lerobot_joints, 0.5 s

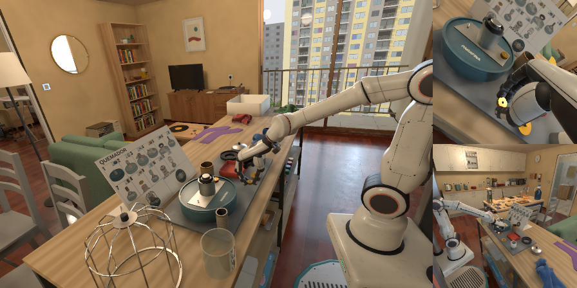R joints 28 -12 131 16 31 -43, 500 -161 882, 0 0 -100, 98 -18 0, 18, tips 22 45 176, 34 83 178, 9 85 177, -14 60 80, -31 59 73. Torso joints 367. Camera 456 656 1426, 20 -89 -40, -98 -18 -8
{"j1.pos": 27.6, "j2.pos": -11.7, "j3.pos": 131.4, "j4.pos": 16.1, "j5.pos": 30.7, "j6.pos": -43.2, "grip.pos": 13, "thumb_x.pos": 21.5, "thumb_y.pos": 44.8, "thumb_z.pos": 176.4, "index_x.pos": 33.9, "index_y.pos": 83.4, "index_z.pos": 178.3, "middle_x.pos": 8.5, "middle_y.pos": 84.7, "middle_z.pos": 177.4, "ring_x.pos": -14.2, "ring_y.pos": 60.3, "ring_z.pos": 80.0, "little_x.pos": -31.1, "little_y.pos": 59.5, "little_z.pos": 72.5, "t1.pos": 367.2}

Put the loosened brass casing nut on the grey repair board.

{"j1.pos": 28.2, "j2.pos": -9.9, "j3.pos": 134.4, "j4.pos": 20.9, "j5.pos": 25.2, "j6.pos": -45.8, "grip.pos": 2, "thumb_x.pos": 22.7, "thumb_y.pos": 56.0, "thumb_z.pos": 173.4, "index_x.pos": 32.5, "index_y.pos": 77.3, "index_z.pos": 176.4, "middle_x.pos": 8.4, "middle_y.pos": 79.3, "middle_z.pos": 175.3, "ring_x.pos": -14.6, "ring_y.pos": 60.3, "ring_z.pos": 79.9, "little_x.pos": -30.5, "little_y.pos": 59.5, "little_z.pos": 72.5, "t1.pos": 367.2}
